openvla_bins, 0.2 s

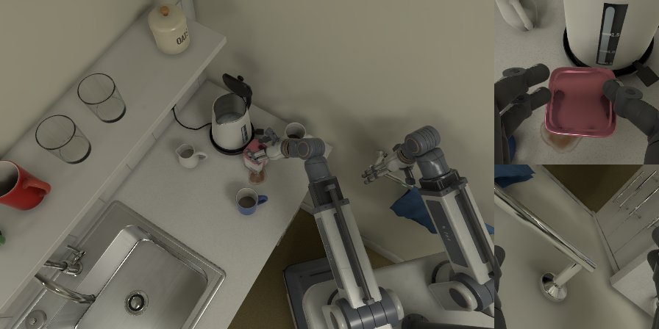R 466 29 1126, 0 38 92, -97 21 -8, 126, tips 0 -75 146, 12 74 147, -12 74 147. L 33 -62 1187, -63 -6 78, 59 -69 42, 46, tips 0 32 145, 12 -32 146, -12 -31 146. Camera 2137, 0 -38 -93

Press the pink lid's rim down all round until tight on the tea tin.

128 128 128 128 128 128 255 128 128 128 128 128 128 128 128 128 128 130 133 128 128 128 94 128 128 128 128 128 128 128 128 128
